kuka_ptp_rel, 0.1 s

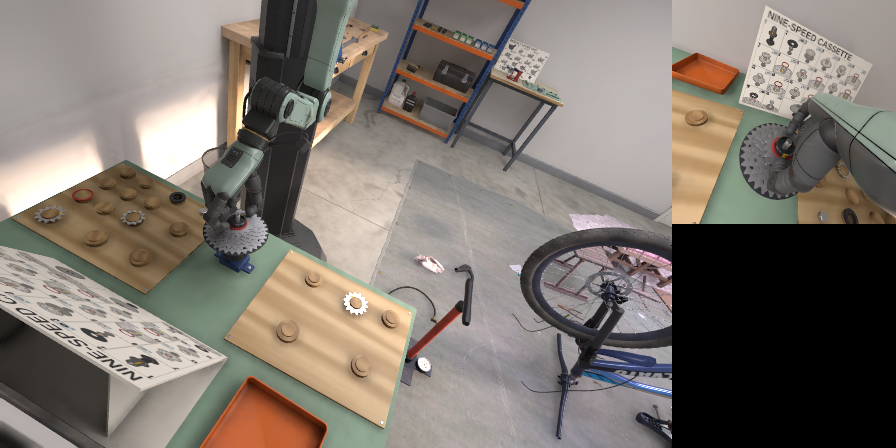R joints 42 -3 120 -5 -77 25, 441 -313 133, 18 7 -98, 44 -90 2, 28, tips 22 23 129, 22 88 131, 8 53 89, -13 49 79. Torso joints 754. Base. Camera 900 -448 637, -56 48 -68, 43 87 26

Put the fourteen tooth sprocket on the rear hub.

PTP_REL {A1 0.00, A2 0.40, A3 0.91, A4 0.02, A5 -1.31, A6 -0.11}
GRIP(28.0)
